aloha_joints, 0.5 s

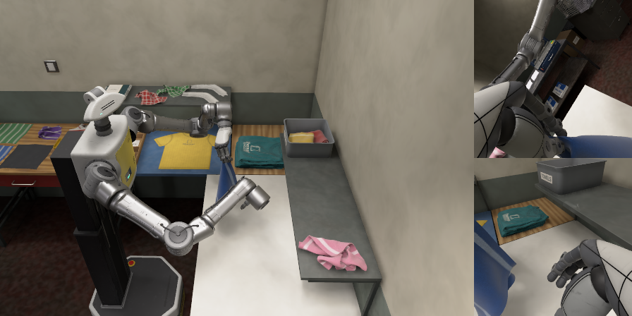R joints 62 44 -46 86 101 -71 13, 671 -94 322, -49 31 -81, 68 72 -14, 56, tips 13 15 134, 25 87 135, 6 87 135, -11 88 132. L joints 53 37 -18 121 90 -91 -32, 567 68 448, 27 -17 -95, 26 96 -10, 0, tips 17 -43 134, 28 -57 136, 5 -57 135, -11 -54 129. Torso joints 843. Base. Camera 633 -1286 1485, -1 80 -61, 100 1 0
[0.920, 0.640, -0.313, 2.116, 1.570, -1.588, -0.562, 0.00, 0.017, -0.043, 0.134, 0.028, -0.057, 0.136, 0.005, -0.057, 0.135, -0.011, -0.054, 0.129, 1.075, 0.765, -0.809, 1.497, 1.765, -1.235, 0.219, 0.54, 0.013, 0.015, 0.134, 0.025, 0.087, 0.135, 0.006, 0.087, 0.135, -0.011, 0.088, 0.132, 0.843, 0.000, 0.000, 0.000]

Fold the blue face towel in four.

[0.968, 0.651, -0.344, 2.102, 1.658, -1.666, -0.746, 0.00, 0.021, -0.075, 0.118, 0.021, -0.037, 0.126, 0.005, -0.048, 0.130, -0.011, -0.054, 0.129, 1.029, 0.695, -0.733, 1.381, 1.891, -1.234, 0.130, 0.54, 0.012, 0.014, 0.134, 0.025, 0.087, 0.135, 0.006, 0.087, 0.135, -0.011, 0.088, 0.132, 0.843, 0.000, 0.000, 0.000]
